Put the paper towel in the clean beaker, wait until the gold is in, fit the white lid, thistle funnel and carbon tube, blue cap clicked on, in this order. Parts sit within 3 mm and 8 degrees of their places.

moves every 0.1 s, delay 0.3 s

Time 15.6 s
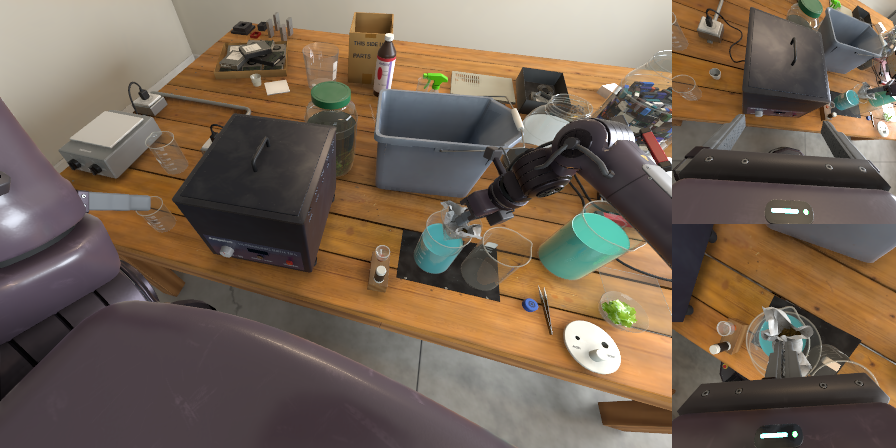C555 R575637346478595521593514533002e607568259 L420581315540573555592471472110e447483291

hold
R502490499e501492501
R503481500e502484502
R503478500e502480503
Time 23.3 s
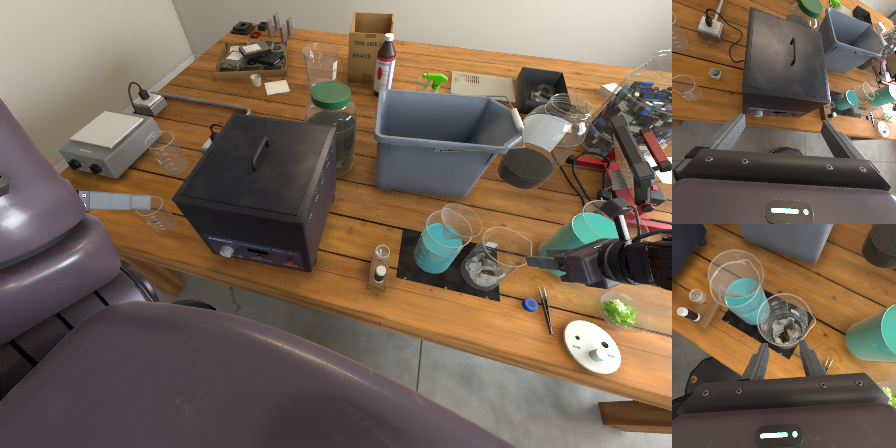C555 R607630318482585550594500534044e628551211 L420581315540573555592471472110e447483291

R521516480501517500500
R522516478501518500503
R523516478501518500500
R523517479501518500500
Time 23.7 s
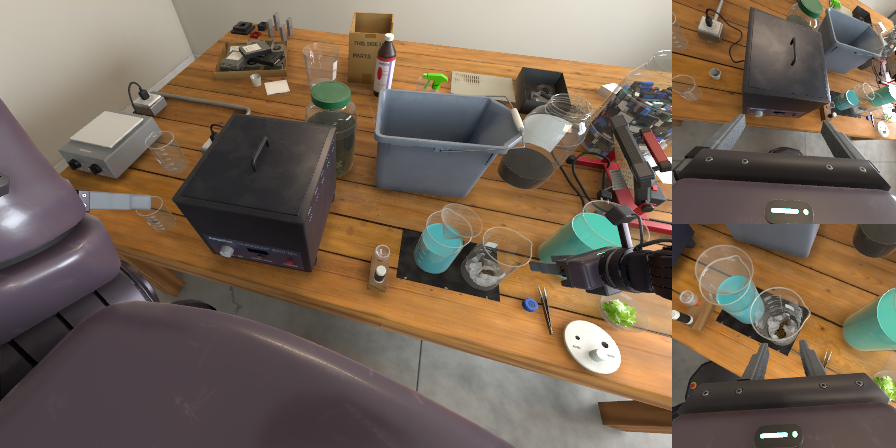C555 R610633315487585551597500524044e628552207 L421581315540573555592471472110e447483291

R522517479501518500500
R523517479501519500500
R523517479501519499500
R523517478501518499500
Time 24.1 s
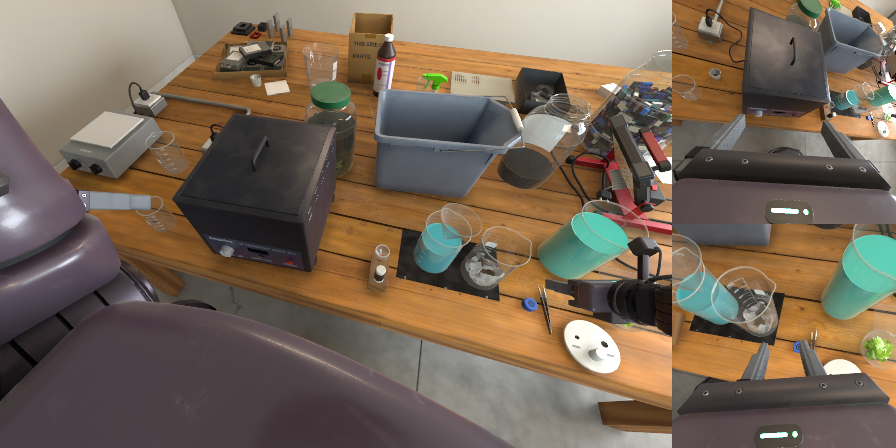C555 R621640306502584554600500497046e627554199 L420580315540573555592471472110e447483291

R523517478501518500500
R523517478501519500500
R523517478501518499500
R523518478500518499500
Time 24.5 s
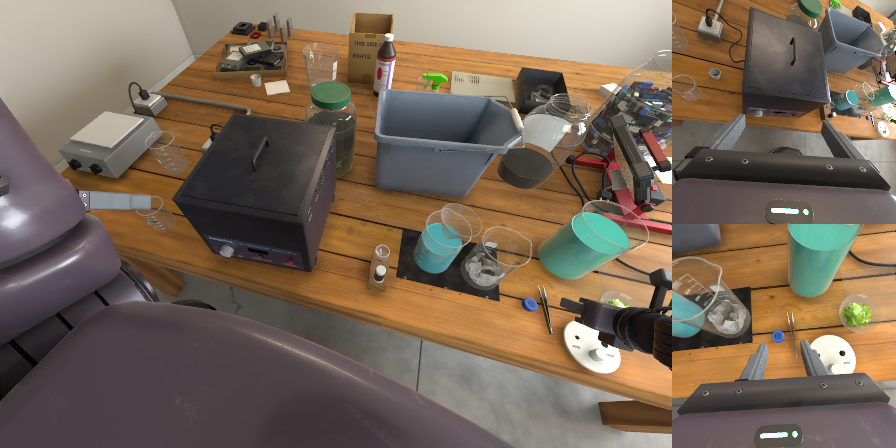C555 R631648297517583553595500469047e626556193 L421580315540573555592472472110e447483291

R522518478500518499500
R522518479501518499500
R519516481501516499500
R516514485500514499500
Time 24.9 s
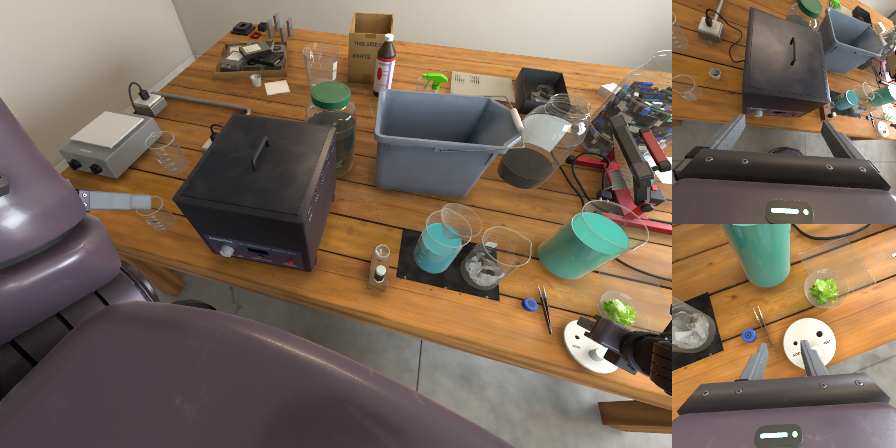C555 R642656288532583546582500443047e625557191 L421580315540573555592472472110e447483291

R509507492500508499500e502501507
R502502497e502497504
Re501498503
R498499499500500500500
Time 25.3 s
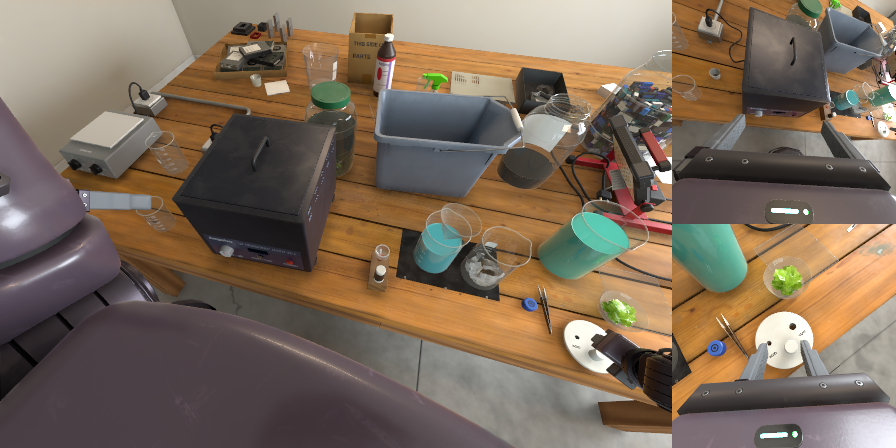C555 R651664280543582538566500425047e625559193 L421580315540573555592472472110e447483291

hold
hold
hold
R503508501500500500497
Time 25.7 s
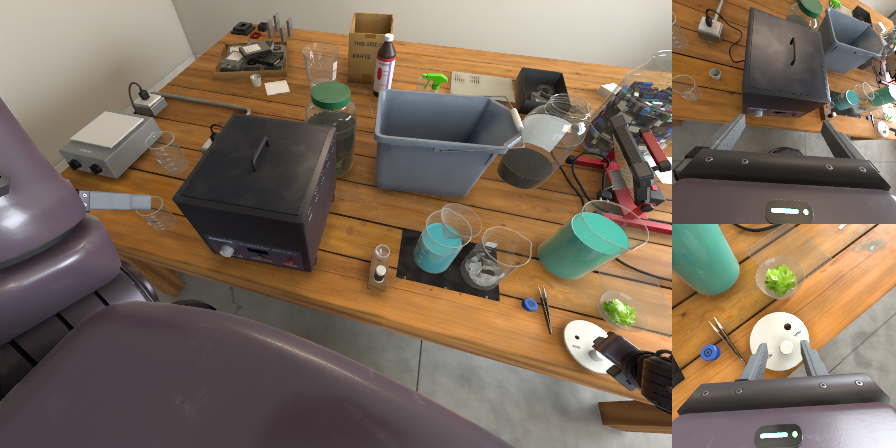C555 R651665279544582537564500423047e626558193 L421581315540573555592472472110e447483291

R507516502
R506519502
R503518502
R501516500
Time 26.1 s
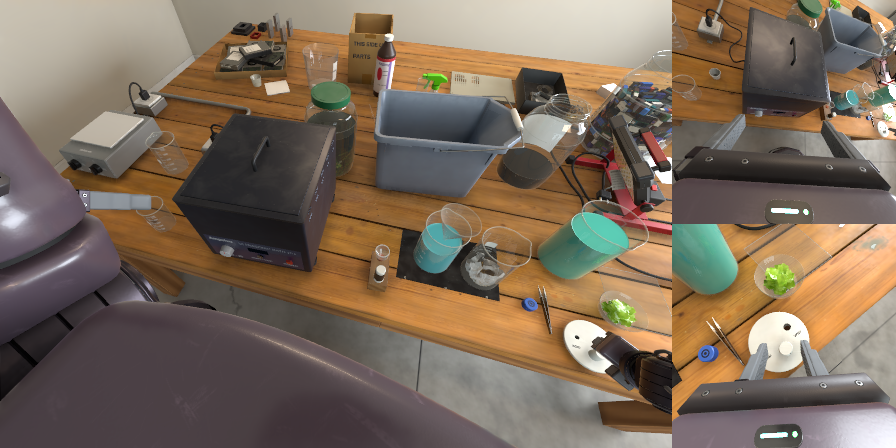C555 R652667279544582537564500423047e626559195 L421581315540573555592471472110e447483291

R500513499
R499507499
hold
hold
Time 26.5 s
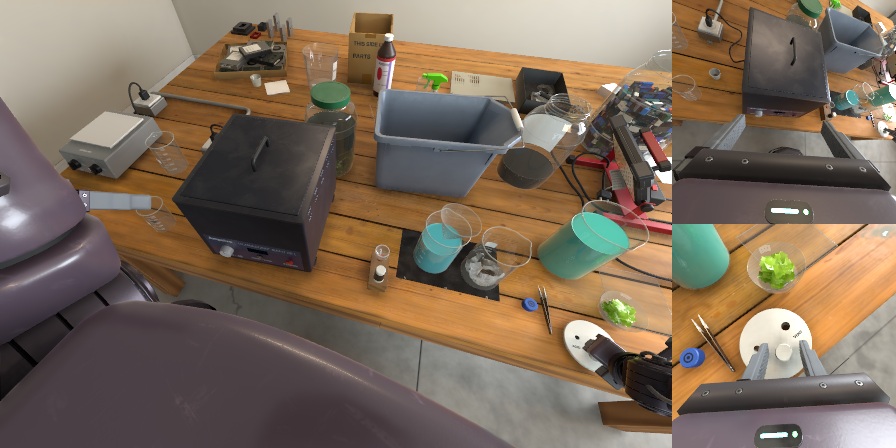C555 R654675280544582537564500423044e626562200 L420580315540573555592472472110e447483291

R499499499500500500460
R499499500500500500460
R499499500500500500460
hold
R499499499500500500466
hold
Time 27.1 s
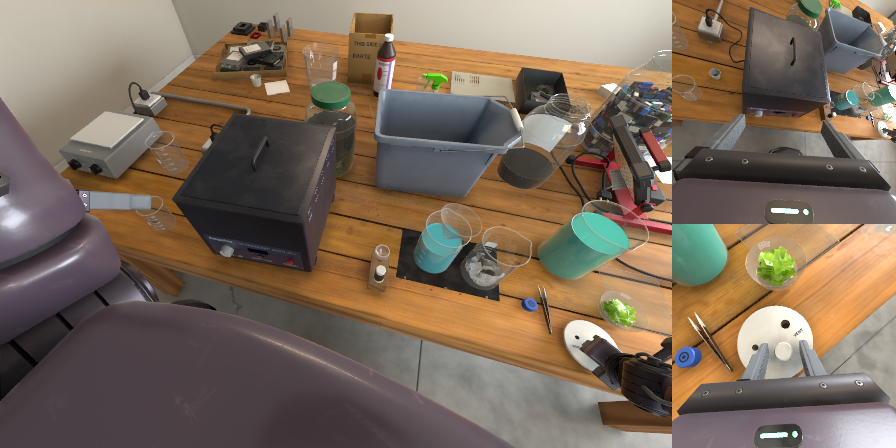C555 R654677280544582537564500423042e626563201 L421581315540573555592472472110e447483291

hold
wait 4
R497488502500499500500
R494475505500498500500
R488464512501496500500
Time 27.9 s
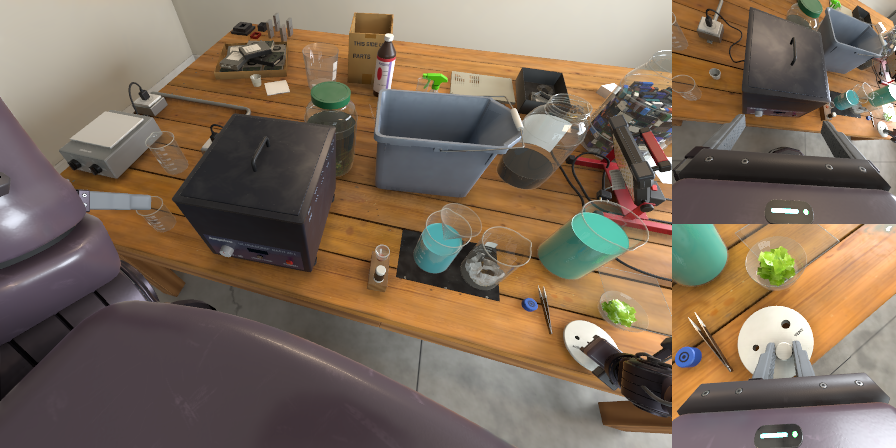C555 R654677280544582537564500423024e626563201 L421580315540573555592472472110e447483291

R480460518500493500500
R476458522500492500500
R476459523500492500500
R475460524500491500500
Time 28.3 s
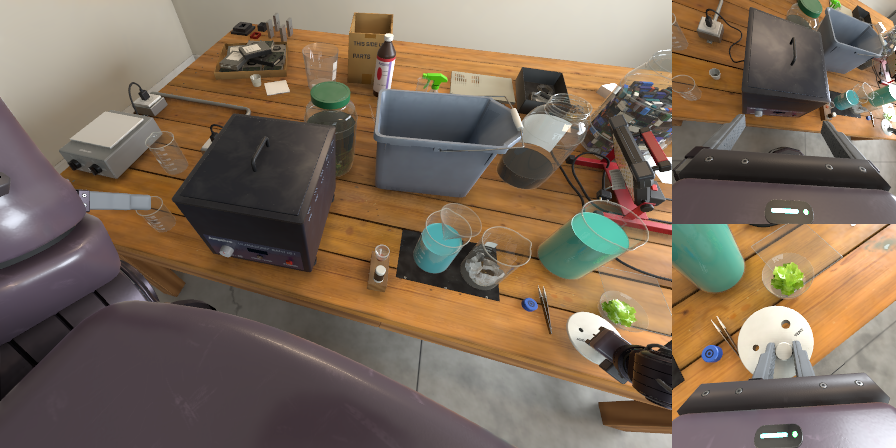C555 R650665284542582539568500427024e626560197 L420580315540573555592472472110e447483291

R474461524500492500500
R473462525501492500500
R472465527501492500500
R469471529500492500500e504493526
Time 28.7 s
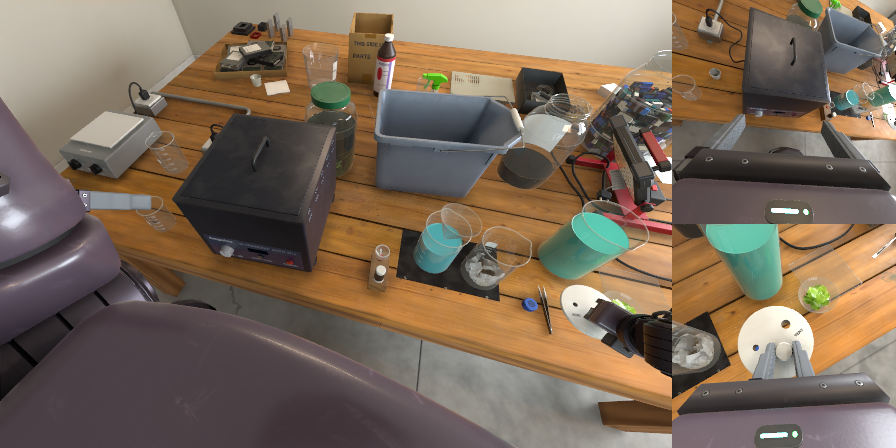C555 R639648294537582544577500436024e626556195 L421581315540573555592472472110e447483291

R466476531500492500500
R465484534500491499500
R464492533500492500500
R470498527500494500500
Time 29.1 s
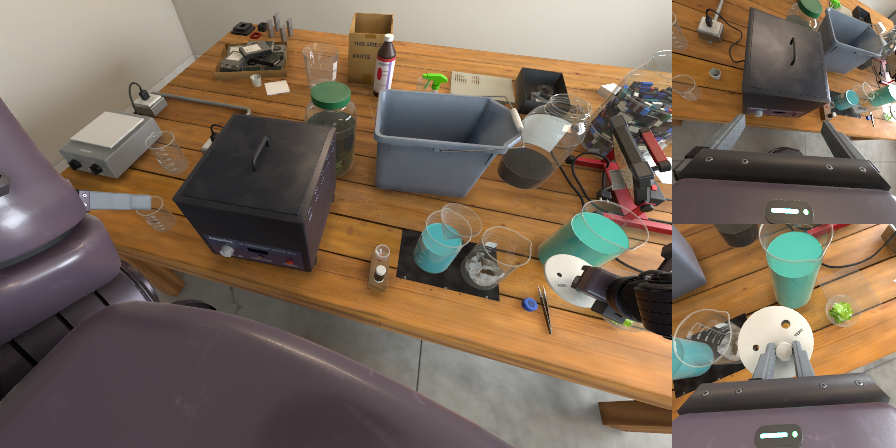C555 R627634307531582548584500446024e627554202 L421580315540573555592472472110e447483291

R479500519501495500500
R489500509
hold
hold
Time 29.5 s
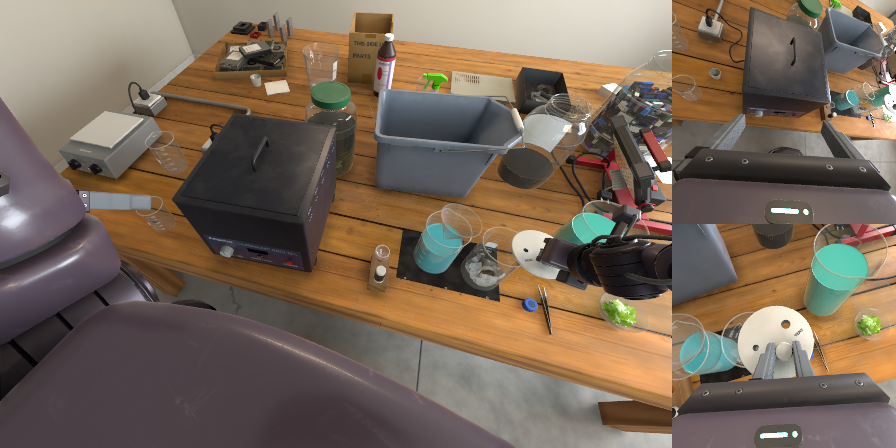C555 R613631319526582551590499456024e628554217 L421581315540573555592471472110e447483291

hold
R492501506
R485503513
R482505516
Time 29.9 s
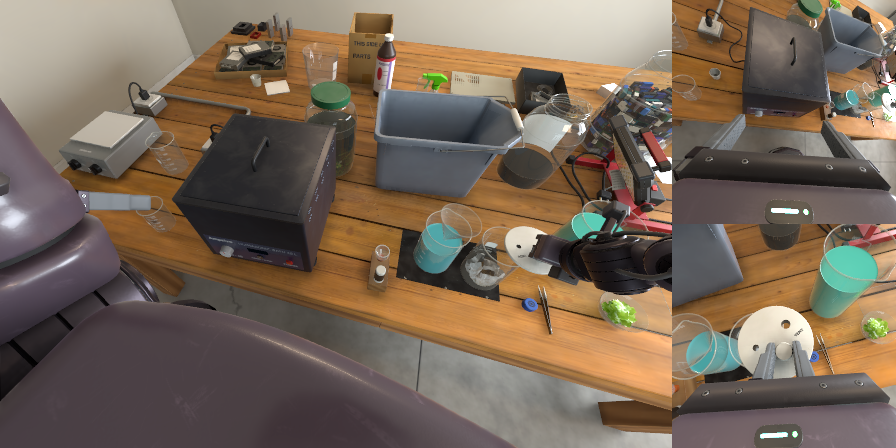C555 R611631321525582552590500457024e627554220 L420581315540573555592471472110e447483291

R484506515e493502524
R490509508e496501516
R496511502
R499511498
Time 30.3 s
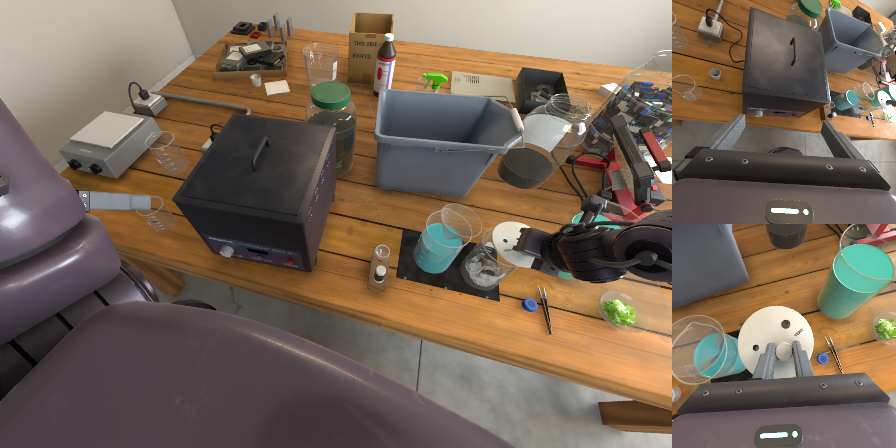C555 R605634327525582552590500457024e626555227 L421581315540573555592471472110e447483291

R500509498500500500520
R500505499
hold
hold
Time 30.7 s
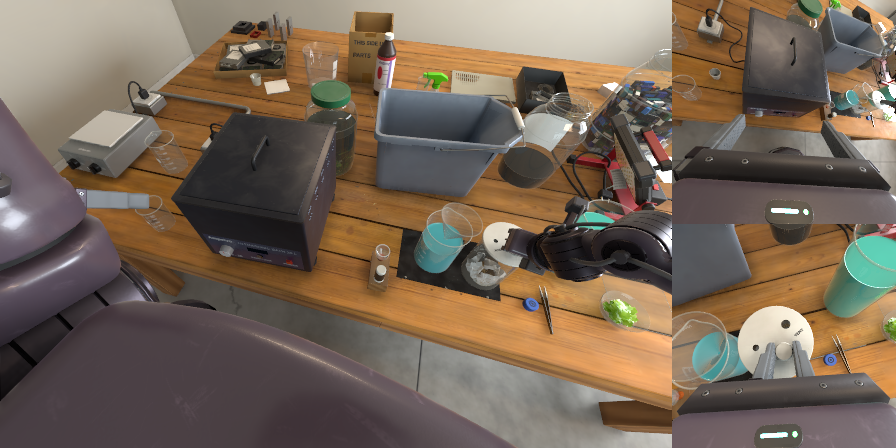C555 R604638328525582552590500457024e625556231 L420580315540573555592471472110e448482290

hold
hold
hold
hold
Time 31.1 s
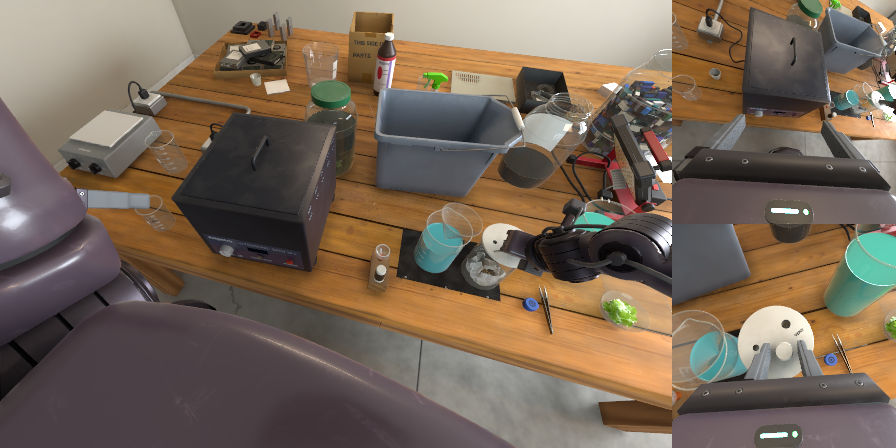C555 R604639328525582552590500457044e625556231 L421580315540573555592471472110e448482290

R499488499
R496477499500499500503
R485473499500497500500
R472476498500495500506
R460480499500494500500
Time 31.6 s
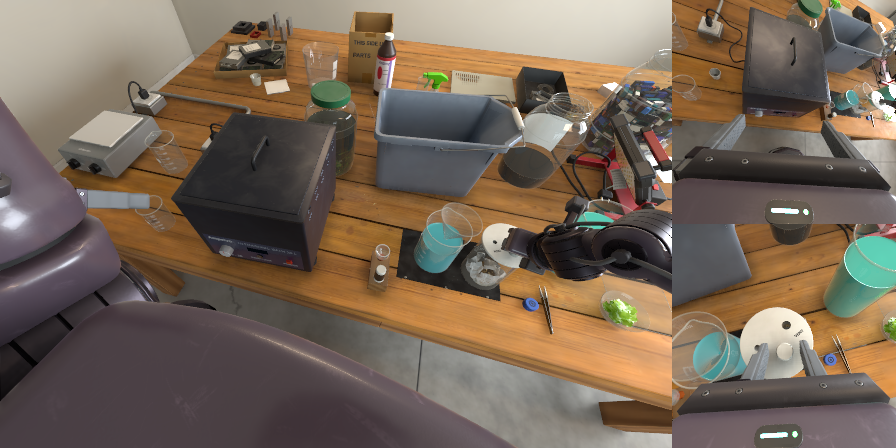C555 R603635328525582552590500457044e625556231 L420580315540573555592471472110e448482290

R452485499500493500503
R449492501500492499500
R449499502500492499500
R449508502501493500500e484504531
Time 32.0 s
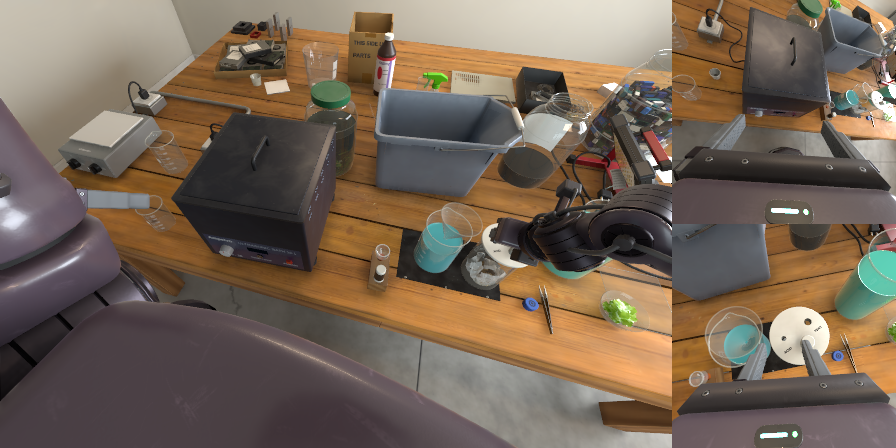C555 R590626328520582554593500464053e624552234 L420580315540573555592471472110e448482291

R452514504501493500500e483506531
R454520505500492500500
R456525506500492500500
R457527508501493501500
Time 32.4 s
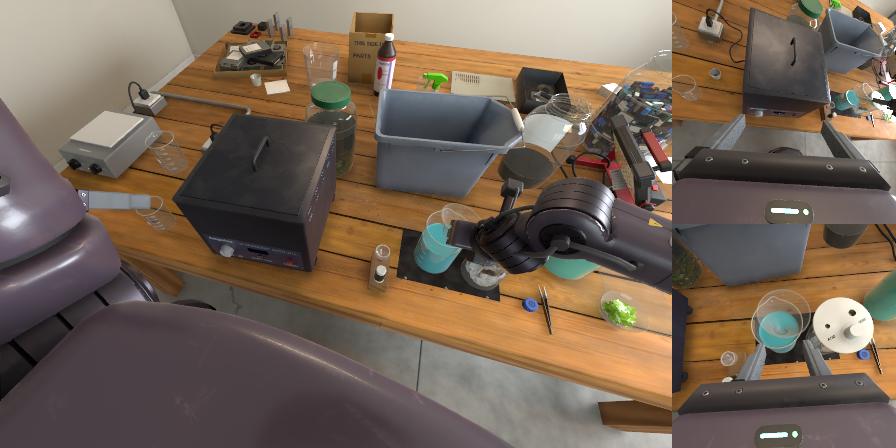C555 R567628329515581557597499475053e618554247 L420581315540573555592471472110e448483291

R459528509501492501500
R461529509500492500500
R464529510500493500500
R471524508501494500500
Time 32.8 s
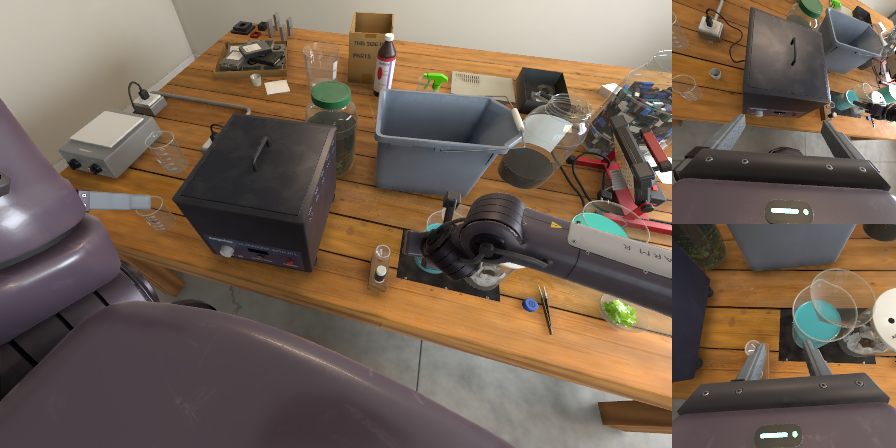C555 R548639333508581558599500487053e609560259 L421581315540573555592471472110e448483291

R481517506501495500500
R491508503
hold
hold
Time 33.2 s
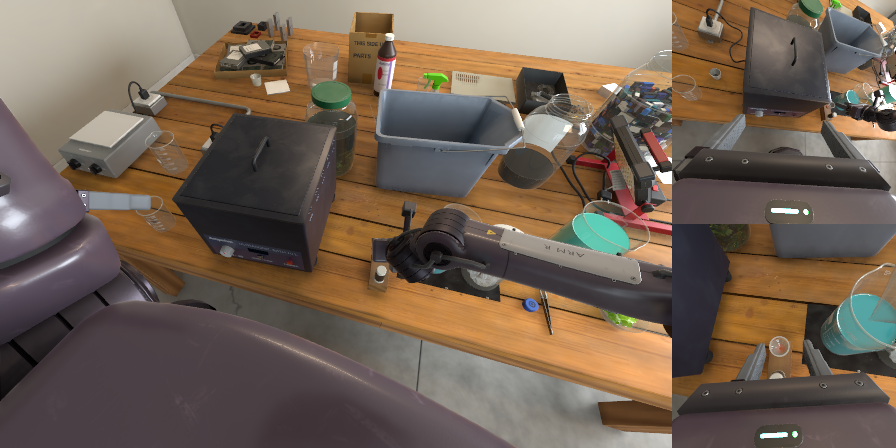C555 R533651337503581559600499497053e599567267 L421581315540573555592471472110e448483290

hold
hold
hold
R500508504
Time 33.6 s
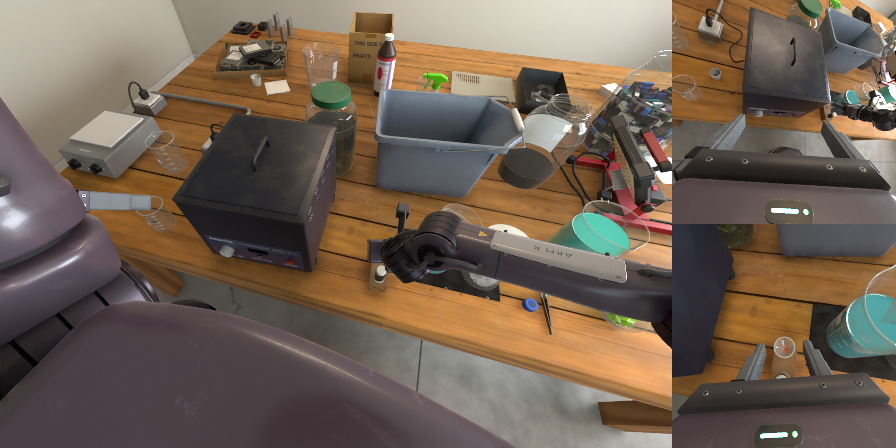C555 R532652338502581559600499498053e597568268 L421580315540573555592471472110e448483291

R500517508e492503505
R500519506
R501517503
R501517500
R500515499
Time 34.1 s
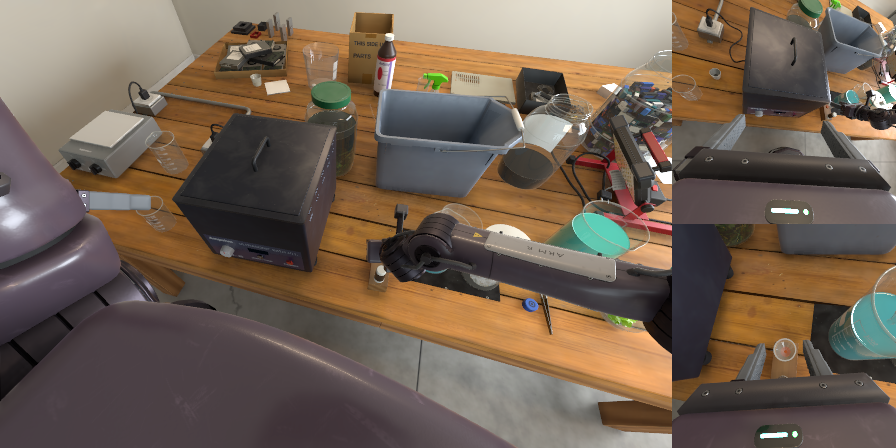C555 R532656340502581559600499498053e596569269 L421581315540573555592471472110e448483291

R500508499
hold
R500499499
R500499498500500501492
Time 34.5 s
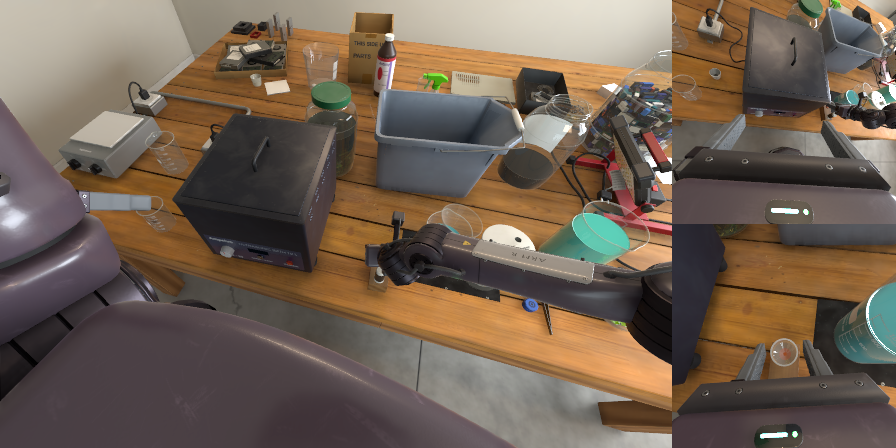C555 R532664341502581559600499498053e593572269 L421581315540573555592471472110e448483291

hold
R501499499
R501499499500500500492
hold
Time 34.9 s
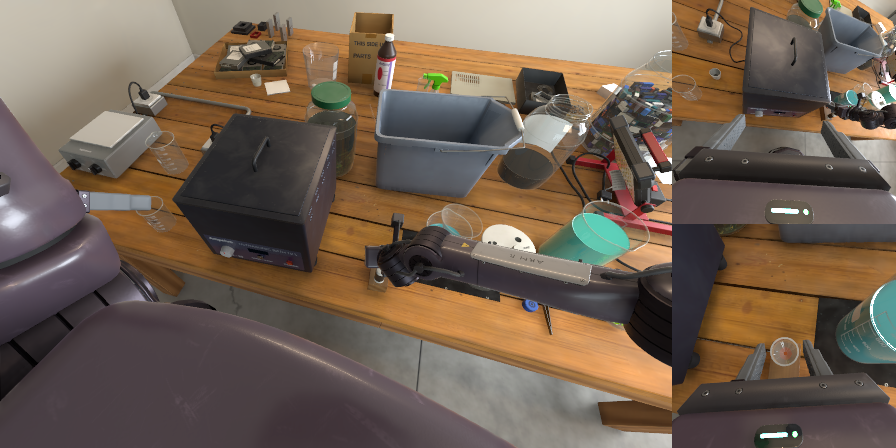C555 R532665341501581559600500498053e593573269 L421581315540573555592471472110e448483291

R500499499501500500492
hold
hold
hold
